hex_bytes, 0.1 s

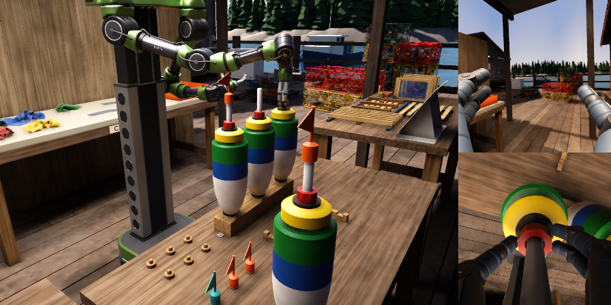R 228 296 1461, -1 100 0, -28 -1 -96, 39, tips 0 -28 146, 12 28 147, -12 28 147. L 26 256 2035, 22 -38 90, 97 12 -19, 108, tips 0 63 145, 12 -62 147, -12 -62 146. Base. Camera 726, 0 34 94, 100 1 0

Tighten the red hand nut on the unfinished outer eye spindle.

8067F77FC8007F89A5BF880082F8018007D38008007D57FA7FD802804800800800240800800800800800800800800800800800800
